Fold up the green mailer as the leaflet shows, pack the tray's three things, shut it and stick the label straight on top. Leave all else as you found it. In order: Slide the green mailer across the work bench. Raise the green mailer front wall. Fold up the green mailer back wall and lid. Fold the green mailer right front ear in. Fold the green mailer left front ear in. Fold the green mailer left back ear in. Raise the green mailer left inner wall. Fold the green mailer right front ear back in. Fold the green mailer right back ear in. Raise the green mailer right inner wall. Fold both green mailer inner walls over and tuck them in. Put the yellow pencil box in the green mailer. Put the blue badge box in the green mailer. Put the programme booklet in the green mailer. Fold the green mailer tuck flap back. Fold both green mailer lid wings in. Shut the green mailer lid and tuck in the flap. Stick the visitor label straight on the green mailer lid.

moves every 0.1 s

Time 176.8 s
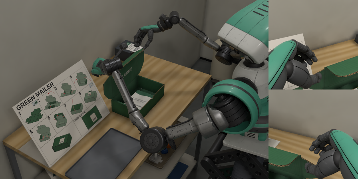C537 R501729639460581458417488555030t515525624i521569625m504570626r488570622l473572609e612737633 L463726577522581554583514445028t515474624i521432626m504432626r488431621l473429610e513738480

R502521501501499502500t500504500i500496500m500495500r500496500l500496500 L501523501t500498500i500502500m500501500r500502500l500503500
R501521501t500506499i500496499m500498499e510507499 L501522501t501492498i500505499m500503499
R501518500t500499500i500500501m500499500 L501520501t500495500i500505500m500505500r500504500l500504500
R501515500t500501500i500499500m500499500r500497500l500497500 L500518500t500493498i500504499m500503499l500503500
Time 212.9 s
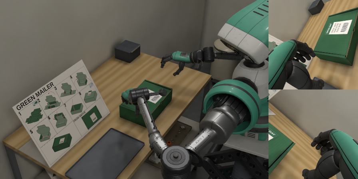C537 R538753621453587517418450529060t515509624i521584625m504584625r488585622l473587609e660743629 L494747540496598517522518404059t514490624i521416625m504416625r487415622l473413609e526713429

hold
hold
hold
hold
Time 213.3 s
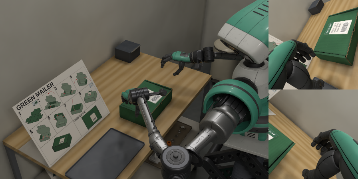C537 R537753621453587517418450530060t515509624i521584625m504584625r488585622l473587609e660743629 L494747540496598517522518404059t514490624i521416625m504416625r487415622l473413609e526713429

hold
hold
hold
hold
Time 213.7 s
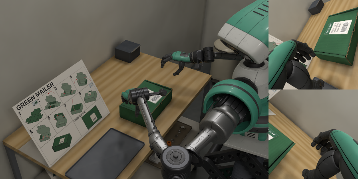C537 R537753621453587517418450530060t515509624i521584625m504584625r488585622l473587609e660743629 L494747540496598517522518404059t514490624i521416625m504416625r487415622l473413609e526713429

done
